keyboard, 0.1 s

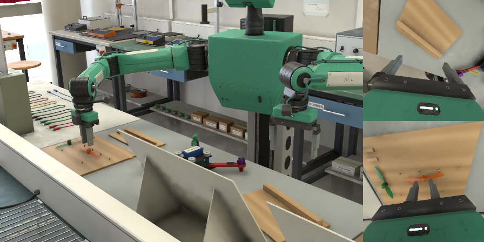R -373 624 1577, 0 100 0, 71 0 -71, 28. L 293 509 1172, 0 100 0, -79 0 61, 110. Base. Camera 680, -1 33 94, 100 4 0

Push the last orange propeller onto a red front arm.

R> f4
